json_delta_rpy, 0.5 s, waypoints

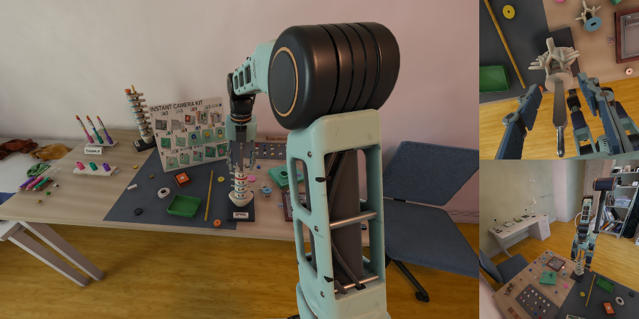R 524 117 257, -1 -1 -100, -3 -100 1, 61. Base. Camera 6 133 703, 77 -2 -63, -2 -100 0

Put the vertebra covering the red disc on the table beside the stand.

{"arm": {"position": {"x": 0.1, "y": 0.1, "z": -15.2}, "rotation": {"roll": 0.0, "pitch": -0.1, "yaw": 0.0}}}
